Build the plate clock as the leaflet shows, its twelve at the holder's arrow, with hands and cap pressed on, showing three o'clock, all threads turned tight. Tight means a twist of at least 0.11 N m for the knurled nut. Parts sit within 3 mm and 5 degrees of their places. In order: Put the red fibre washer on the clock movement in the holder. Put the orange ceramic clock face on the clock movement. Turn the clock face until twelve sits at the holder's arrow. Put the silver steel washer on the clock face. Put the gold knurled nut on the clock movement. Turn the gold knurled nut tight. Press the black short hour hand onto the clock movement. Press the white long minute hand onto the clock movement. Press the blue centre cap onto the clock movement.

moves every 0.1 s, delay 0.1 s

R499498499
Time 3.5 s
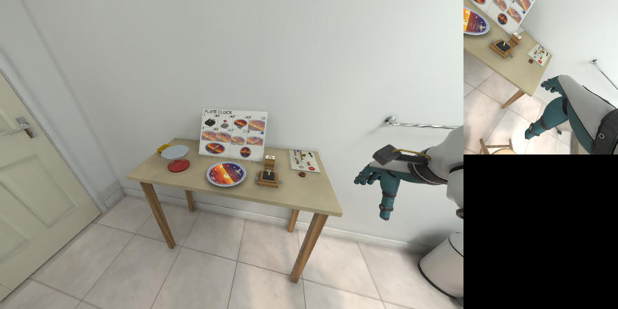C531 R588575323500600500520500598096t515488623i521606624m504606625r487607622l472604602e590488227 E512525

Rm500498500
Ri498500500m500481499r500489501l500498501
Ri496500500m500456485r500458494l502476507
Ri495500500m502444462r502436467l506446496
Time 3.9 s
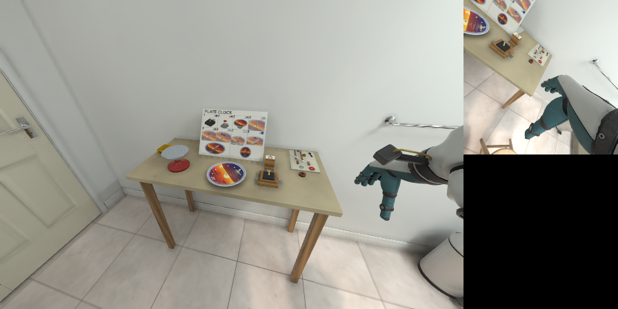C531 R588575323500600500520500598093t515488623i519606624m504586623r487592623l472599605e590488227 E512525

Ri496500500m502457456r503447447l507438468
Rm502480467r502474452l504460454
Rl502486464
Rm500498493l501500485
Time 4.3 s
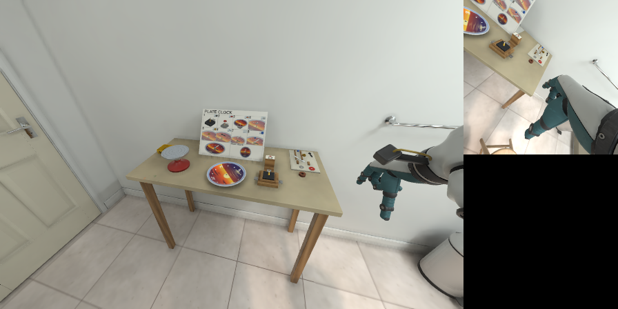C531 R588575323500600500520500598071t515488623i515605624m506544579r490539569l478539566e590488227 E512525

Rt500501501i500498501m500500495r500501497l501500493
R498497499t500512502i500484500
R499495499t500511501
R499495499501500500500t500514501
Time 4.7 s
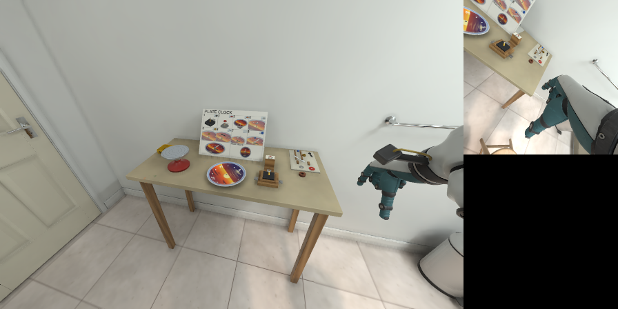C531 R588575323500600500520500598057t515495624i515591625m506544574r490540566l479539560e589488227 E512525

R499496499i500489486
Ri501488483
Rt500501497i501490485
Rt500504494i500498494
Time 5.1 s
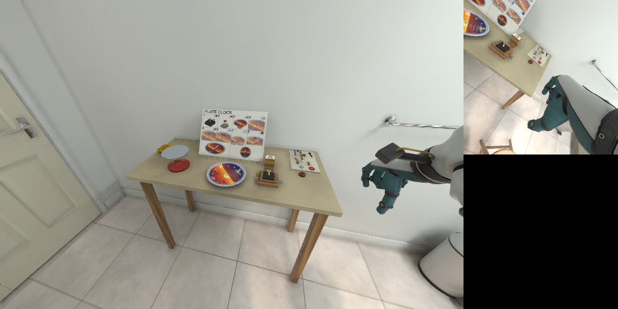C531 R588574323500600501520499598041t515504625i516577609m506544574r490540566l479539559e590488226 E512525

Rt500510486i500497499
Rt500511483
R498498499t500510487
R497497498t500506501i501492498m500500499r500500499l500501499
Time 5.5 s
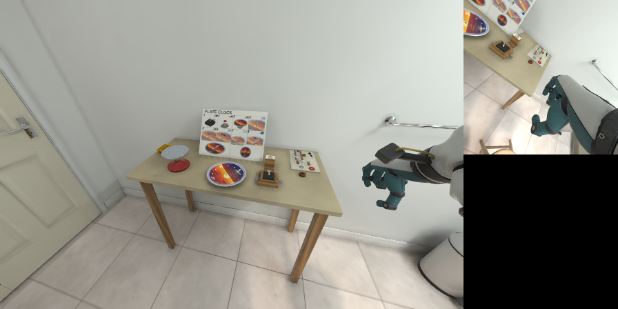C531 R588574323500600501520499598028t516516608i516575608m506544574r490540566l479539559e590488226 E512525

Rt500497502i500499500m501500500r500500501l500501500
Rt501501498i500501500
Rm500500501r500500501
hold
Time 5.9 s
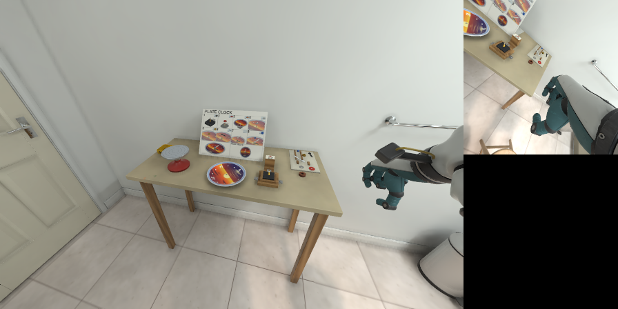C531 R587574322500600501520499598025t516518608i517574607m507544574r490540566l478540559e589488226 E512525

hold
R499495499
R499489498e503494497
R499480498501500499500e503486495
R498470496502500499500e503479492
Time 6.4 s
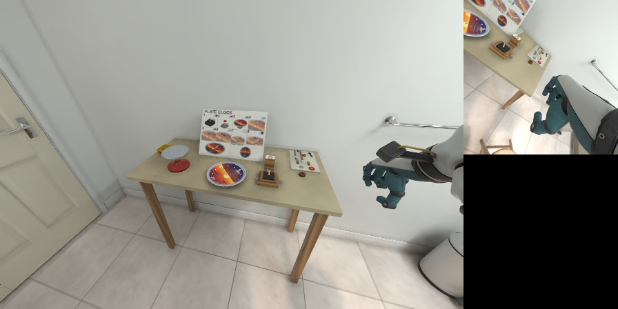C531 R588573323500600501520499598025t517519606i516574607m506544575r490540566l478540559e589487225 E512525

R497463495503500499500e498475489
R497459494e496473486
R498461495502500500500e498474488
R498463495502500500500e501475489
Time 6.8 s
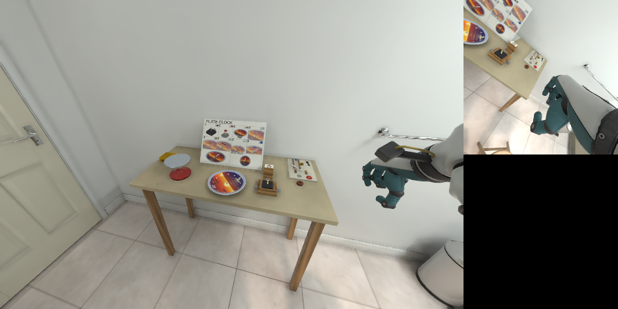C529 R588569325501600505520495598025t517519606i516574607m506544575r490540566l478540559e587486225 E512525

R498466496502500499500e502476490
R498467496502500499500e502477491
R498468497e502477492
R498467497501500500500e502477491
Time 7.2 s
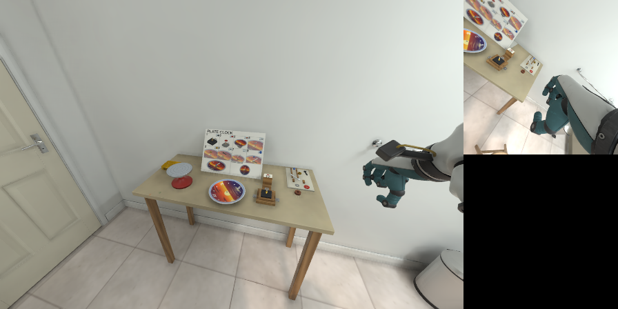C527 R589567327501600507520493598025t517519606i516574607m506544575r490540566l478540559e587486225 E512525

R498468497501500500500e502477492
R498468497501500499500e503477492
R498469498501500499500e503477493
R498470498e503477494
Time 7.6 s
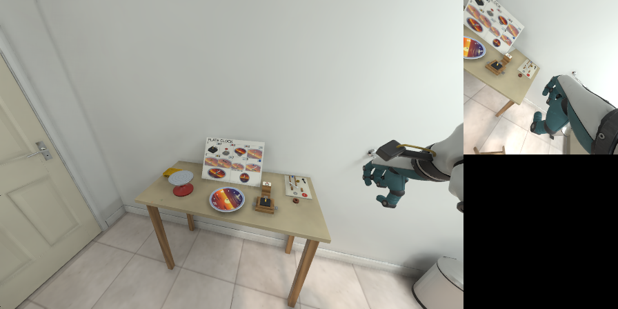C526 R589565329502600509520490598025t517519606i516574607m506544575r490540566l478540559e587486225 E512525

R498470498501500500500e503477494
R498471499e503478495
R498476499e506480497
R498483500e510485499
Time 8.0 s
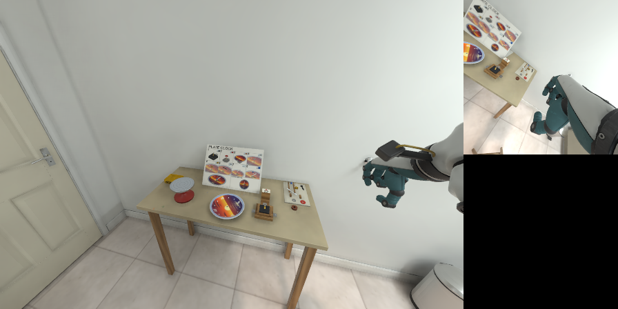C525 R589564330502599511520489597025t517519606i516574607m506544575r490540566l478540559e588487225 E512525

R498490500e509493499
hold
hold
hold
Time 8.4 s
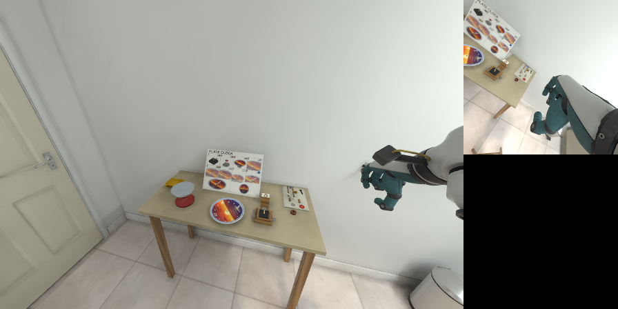C525 R589566330502599510520489597025t517519606i516574607m506544575r490540566l478540559e590489226 E512525

hold
hold
B501500501
B505502507
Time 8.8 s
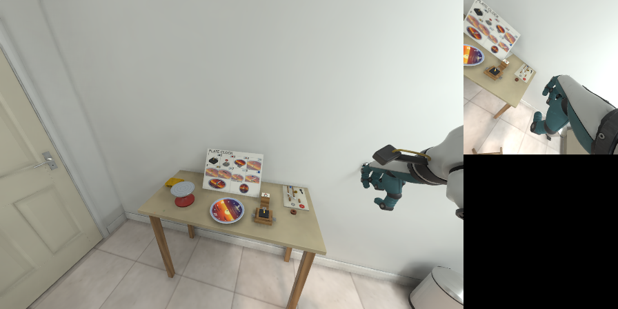C525 R589565330502599510520489597025t517519606i516574607m506544575r490540566l478540559e589489226 E512525

B513504518
B521508530
B530511541
B537514551
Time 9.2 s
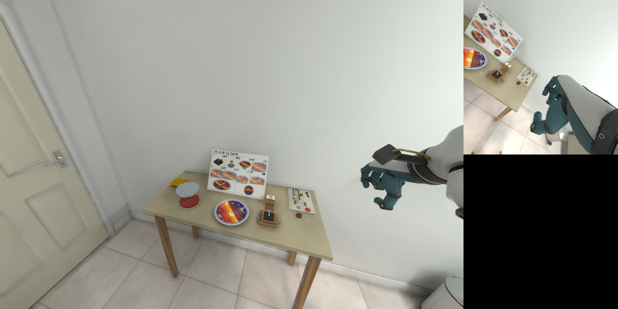C525 R589565331502599511520489597025t517519606i516574607m506544575r490540566l478540559e588489233 E512525

B543516559
B546517565
B547518567
B548519568
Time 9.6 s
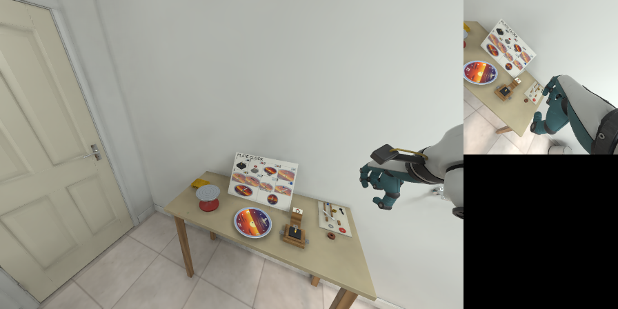C525 R589566330502599510520489597025t517519606i516574607m506544575r490540566l478540559e588489231 E512525

B547519566
R497498499 B544517563
B539515556
B534513548
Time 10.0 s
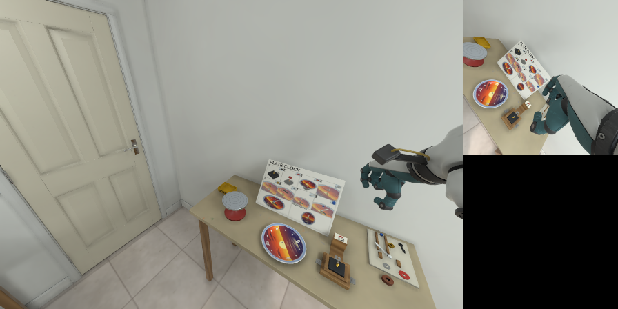C525 R589566330502599510520490597025t517519606i516574607m506544575r490540566l478540559e588489229 E512525

B527510538
B519507526
B510503513
hold
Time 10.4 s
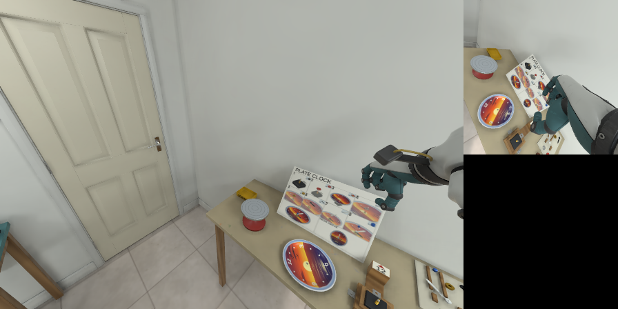C525 R589566329502599510520490597025t517519606i516574607m506544575r490540566l478540559e590489223 E512525

hold
hold
hold
hold
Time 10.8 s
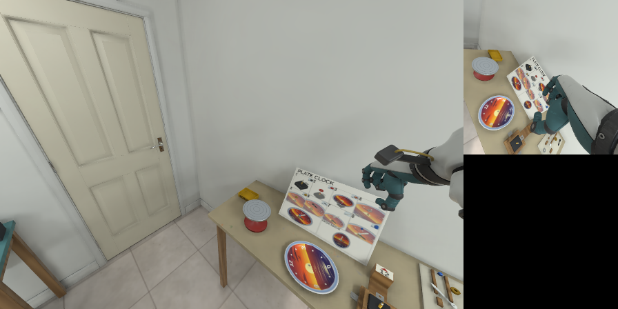C525 R589565330502599511520489597025t517519606i516574607m506544575r490540566l478540559e589489227 E512525

hold
hold
hold
hold
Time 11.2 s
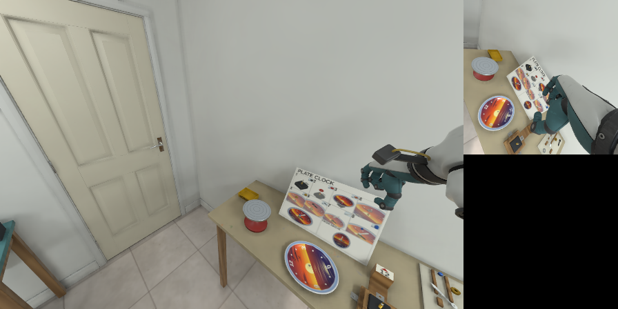C525 R589566330502599510520490597025t517519606i516574607m506544575r490540566l478540559e589489226 E512525

hold
hold
hold
R500498502
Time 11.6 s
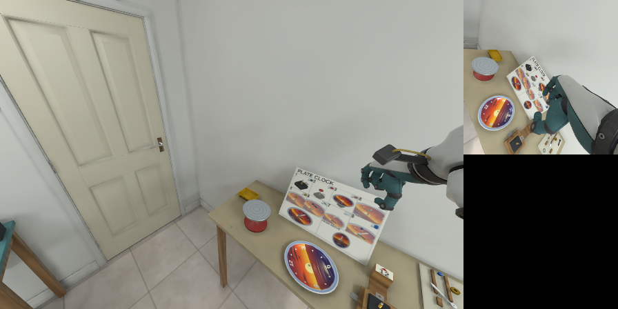C525 R589565330502599510520489597025t517519606i516574607m506544575r490540566l478540559e589489226 E512525

R503496504502500500500
R506495505503500500500
R510493507504500500500
R513491509505500500500
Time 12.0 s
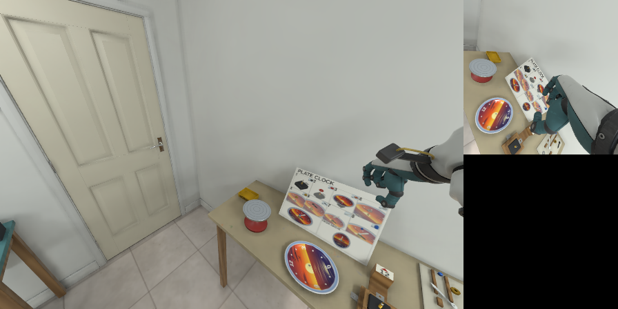C525 R592564332502599514520486597025t517519606i516574607m506544575r490540566l478540559e592491225 E512525

R517490510506501500500
R521490511507501500500
R526490512508502500500
R531490512509502500500
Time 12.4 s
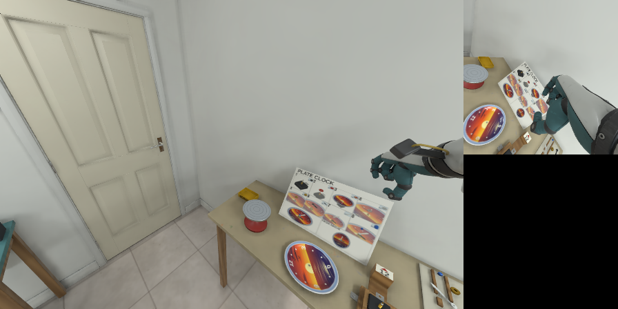C525 R600560337502597523521477595025t517519606i516574607m506544575r490540566l478540559e601498224 E512525

R535491511509503500500
R540493509509505500500
R545496507510506500500
R549500505510507500500
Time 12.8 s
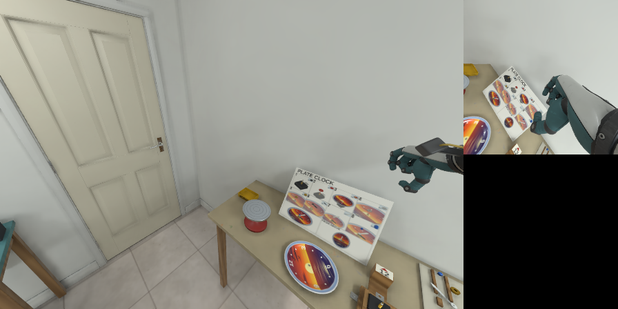C525 R616558341503594535527466590025t517519606i516574607m506544575r490540566l478540559e611510221 E512525

R554505502509508499500
R556510498508510499500
R559517495508511499500
R560524491507512499500
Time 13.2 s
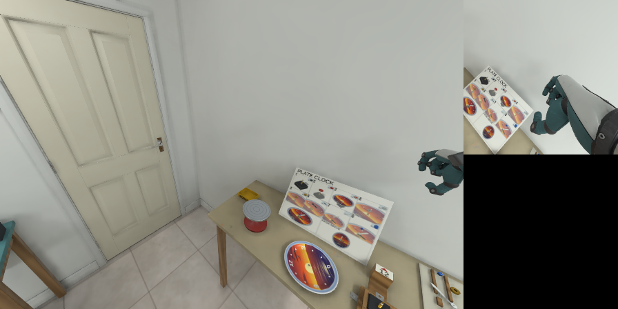C525 R639562341508589545537456581025t517519606i516574607m506544575r490540566l478540559e620529218 E512525

R560531487505513499500
R559537483504514499500
R556544479503514500500
R552550476501514500500
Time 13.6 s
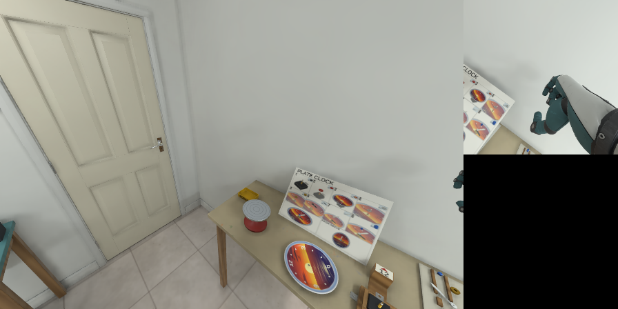C525 R663577335517586548551451571025t517519606i516574607m506544575r490540566l478540559e625551215 E512525

R547556473499515500500
R541560470498515500500
R534563468497514500500
R528564468496512500500
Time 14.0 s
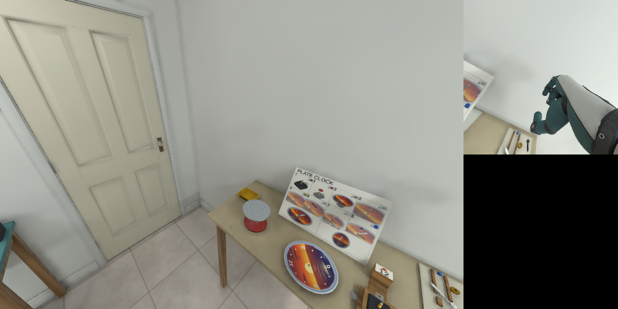C525 R681601324525587542564453560025t517519606i516574607m506544575r490540566l478540559e624572213 E512525

R522564467495512500500
R516563468494511501500
R510561469494510501500
R505558471494509501500
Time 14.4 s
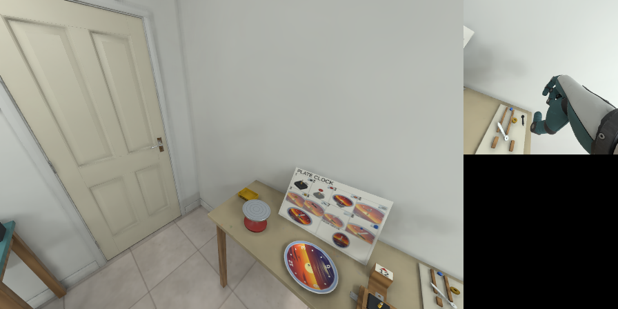C525 R689627311530590531573458553025t517519606i516574607m506544575r490540566l478540559e619589211 E512525

R501553472494508501500
R498547475494506501500
R496540478494505501500
R495534482495505501500
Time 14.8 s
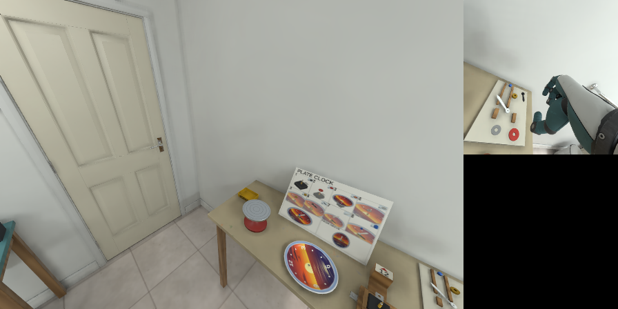C525 R689647300531593521579463550025t517519606i516574607m506544575r490540566l478540559e613600210 E512525

R495527486496504501500
R496520490497503501500
R497512493
R498505496
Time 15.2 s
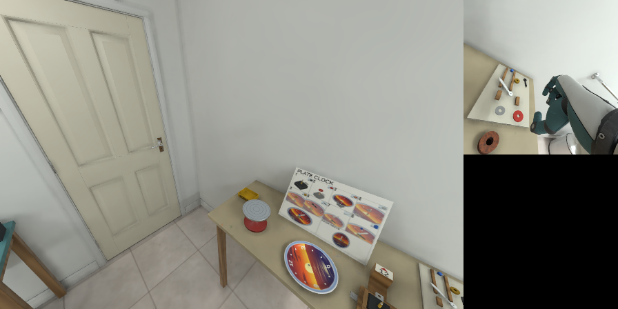C525 R688656296530594516581466548025t517519606i516574607m506544575r490540566l478540559e610605210 E512525

R498501499499500500500
hold
hold
hold
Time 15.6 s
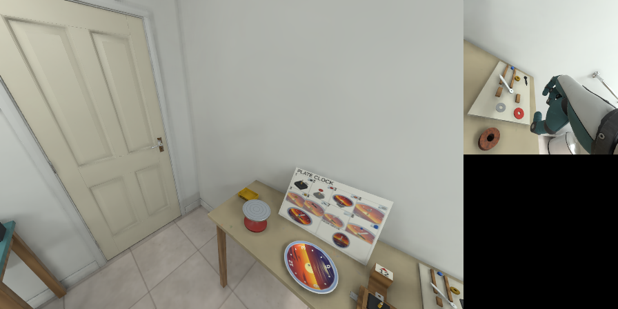C525 R688657295530594515581467548025t517519606i516574607m506544575r490540566l478540559e609606210 E512525

hold
hold
R499497500
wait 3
R501505503498500505500
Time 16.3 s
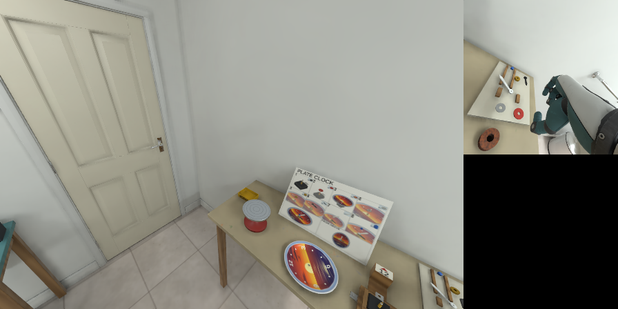C525 R688657295530594515581467548025t517519606i516574607m506544575r490540566l478540559e609605210 E512525

R503512505495500511500
R504520508492500517500
R503524509490500519500
R501523509492500517500
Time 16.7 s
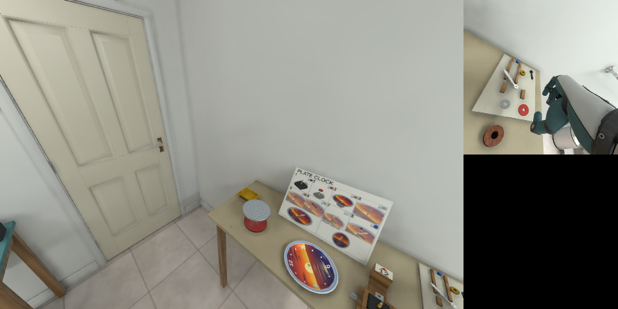C525 R689665297511599506586488550025t517519606i516574607m506544575r490540566l478540559e608609223 E512525

R500517507494500512500
R499508502496500506500
hold
R499498498
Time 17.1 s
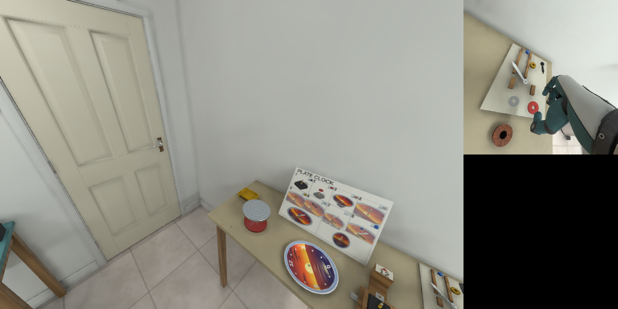C525 R689670299499600500587501550025t517519606i516574607m506544575r490540566l478540559e607610234 E512525

hold
hold
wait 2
R498507499
R498517498
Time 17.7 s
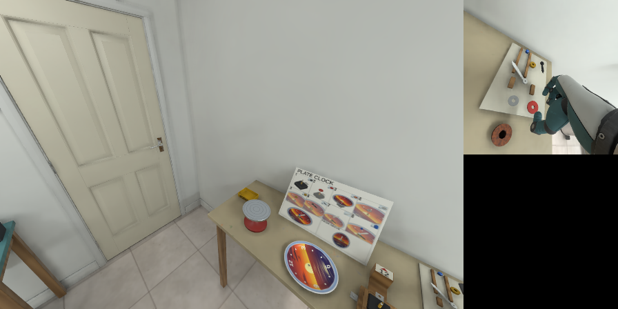C525 R689670299500600500587500550025t517519606i516574607m506544575r490540566l478540559e607610235 E512525

R497520498
R498515498
R498510499
R498507499
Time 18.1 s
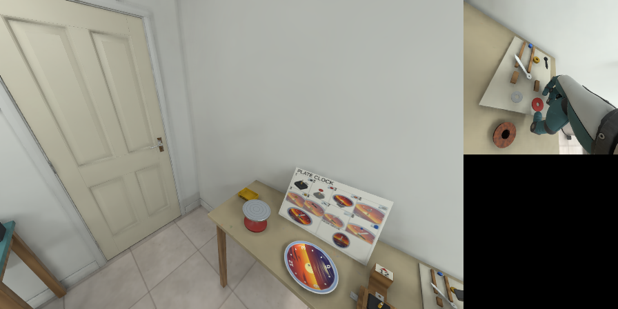C525 R689678298499600500587501550025t517519606i516574607m506544575r490540566l478540559e604611239 E512525

hold
hold
hold
hold
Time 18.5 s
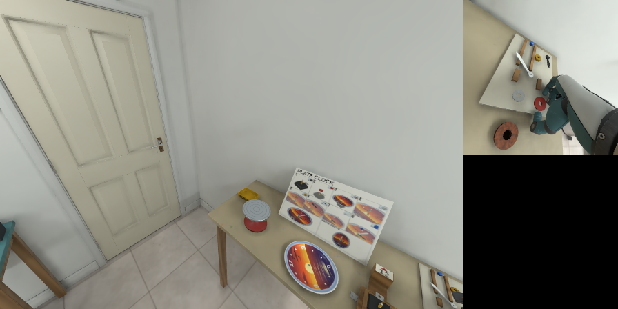C525 R690679298500600500587500550025t517519606i517574607m506544575r490540566l478540559e604612240 E512525

Ri500501501
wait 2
R498499500500499500500t500505500i500496501
hold
R498499499500500500500t500504500i500496501
Ri500495500
Rt500502500
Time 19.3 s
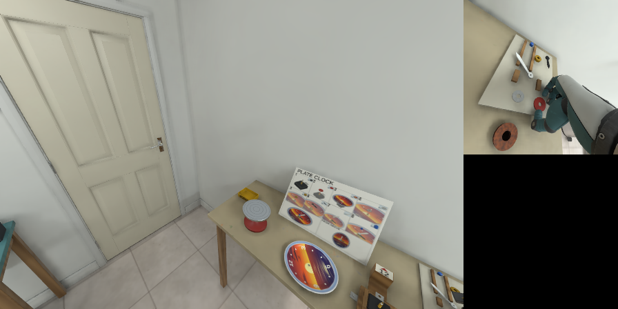C525 R690679299500600501586500551018t517524606i517571608m506544575r490540566l478540559e604611240 E512525

Rt500502500i500495500
Rt501503500i501495500
Rt501503500
Rt500499500i500499500
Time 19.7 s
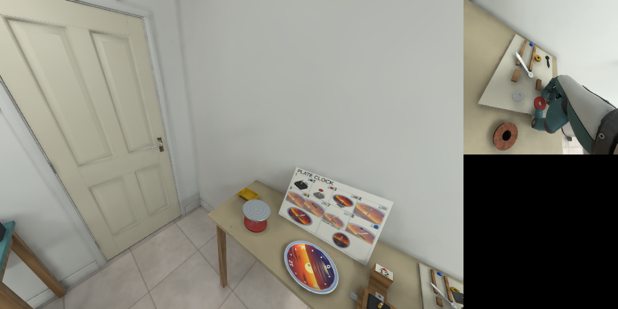C525 R690679298500600500586500550015t517526607i517567608m506544575r490540566l478540559e604611240 E512525

Rt500501499i500498499m500500499r500500499l501500499
Rt500502499i500496499m500500497r500500497l501500498
Rt500503499
R497498499t500503499m500500497r500500497l500500497
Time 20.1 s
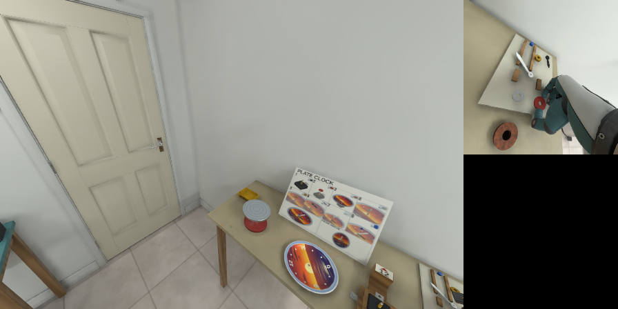C525 R690679298500600500586500550015t517526606i517567607m506544572r490540564l479540558e604612240 E512525

R497496499m500500497r500500497
R497488500m500500497l500500498
R496477500501500499500t500503499i501495499m500500497r500500497l500501498
R489471501502500496500t500505499i501494498m500500497l500501498
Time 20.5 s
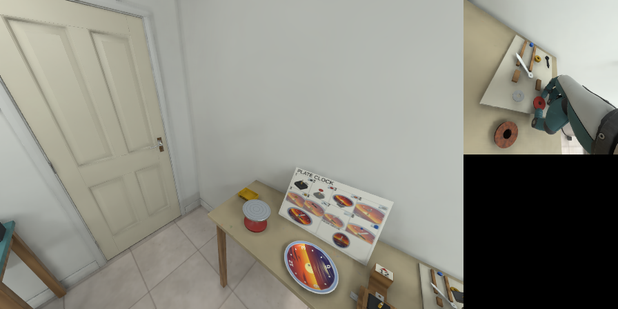C525 R689676298500600501586499550014t517526606i517567608m506544569r490540561l479540555e605611236 E512525

R476473503504500494500
R466476505506500492500t500506498i501493497m500500497r500501497l500501498
R458476507508500490500
R453474508509500488500m500500497l500501498
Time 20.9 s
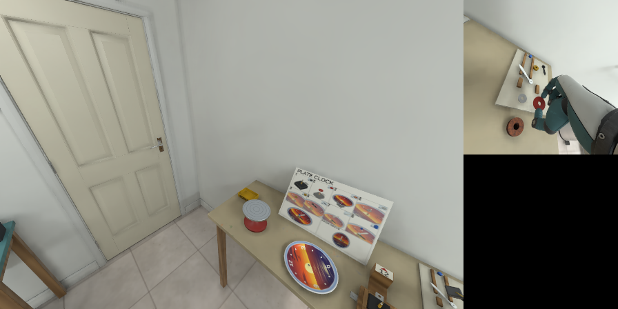C525 R678666301511599508586486550014t517526607i517567608m506544565r490541558l478541553e605612218 E512525

R448474510509500488500
R447475511509500489500m500501498r500501499l500500499
R446482512
R446490513501500500500
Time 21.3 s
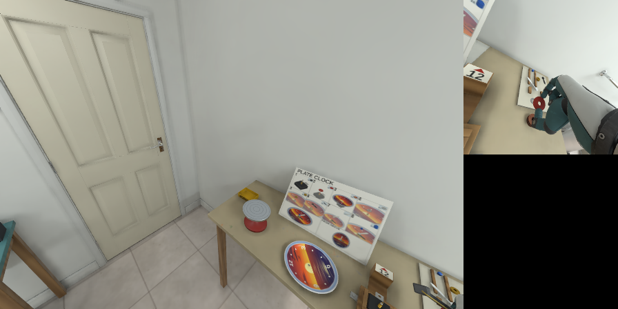C525 R658657305525595518583469547015t517526607i517567608m506545563r490542557l478542552e601615207 E512525

R446498515495500507500r500501499
R447505516491500511500
R449508515490499514500
R451509514490499514500
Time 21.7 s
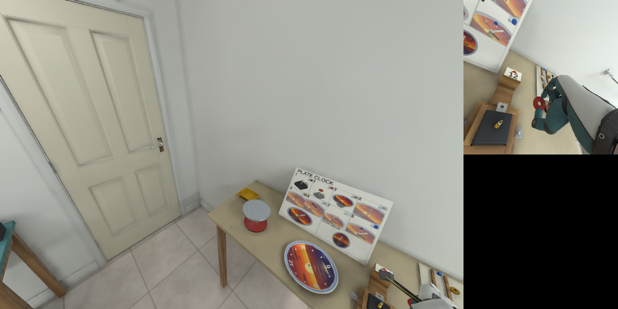C525 R637658310513599510586484549015t517526607i517567608m506545563r490543556l478541551e589627216 E512525

R460507511491500512500
R470505509493500509500
R483503505496500505500
hold
